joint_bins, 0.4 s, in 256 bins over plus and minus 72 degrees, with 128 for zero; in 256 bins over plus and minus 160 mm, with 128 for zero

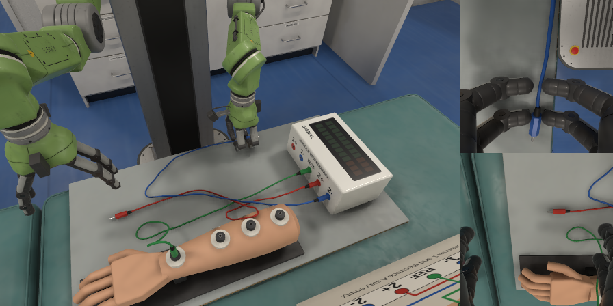R joints 16 -29 87 56 115 153 10, 440 -298 160, 0 0 -100, 0 100 0, 126, tips 18 -74 147, 18 74 147, -18 74 147, -18 -74 147. L joints -23 -51 68 79 39 -117 59, 320 94 7, 1 0 -100, -100 5 -1, 7, tips 18 12 131, 18 -11 131, -18 -12 131, -18 13 131. Torso joints 634. Base. Camera 827 -140 612, -60 24 -76, 37 93 0

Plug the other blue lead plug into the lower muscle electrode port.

128 128 128 128 128 128 128 255 128 128 128 128 128 128 128 128 128 128 128 128 128 128 128 128 128 128 128 0 128 125 128 128 132 128 128 126 128 128 132 128 128 128 128 128
